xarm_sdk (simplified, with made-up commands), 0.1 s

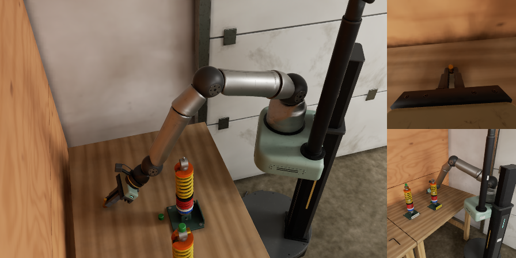R 639 428 30, 68 37 -63, 48 -88 0, 11. Base. Camera 157 1212 1168, 15 -73 -67, -98 -21 0
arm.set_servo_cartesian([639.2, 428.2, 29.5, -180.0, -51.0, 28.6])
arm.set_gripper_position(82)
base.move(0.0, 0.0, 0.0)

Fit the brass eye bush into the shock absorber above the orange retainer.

arm.set_servo_cartesian([639.1, 428.2, 35.3, -180.1, -49.4, 29.7])
arm.set_gripper_position(0)
base.move(-0.1, 0.1, 0.0)
